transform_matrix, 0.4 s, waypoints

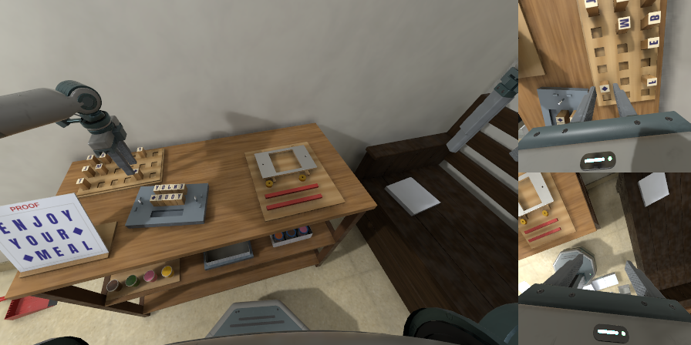R 388 -472 326, 0 0 -100, -30 -96 0, 102. L 623 418 78, 0 0 -100, 98 19 0, 41. Base. Camera 132 -5 587, 65 -4 -76, -6 -100 0
right matrix: 0.955 -0.296 0.005 0.388 -0.296 -0.955 -0.001 -0.472 0.005 -0.001 -1.000 0.326; gripper: 0.102
left matrix: -0.191 0.982 0.001 0.623 0.982 0.191 -0.002 0.418 -0.002 0.001 -1.000 0.078; gripper: 0.041
base: 0.000 0.000 0.000

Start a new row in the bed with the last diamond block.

right matrix: 0.955 -0.295 0.005 0.388 -0.295 -0.955 -0.001 -0.472 0.004 -0.001 -1.000 0.326
left matrix: -0.191 0.982 0.002 0.623 0.982 0.191 -0.002 0.417 -0.002 0.001 -1.000 0.053; gripper: 0.034
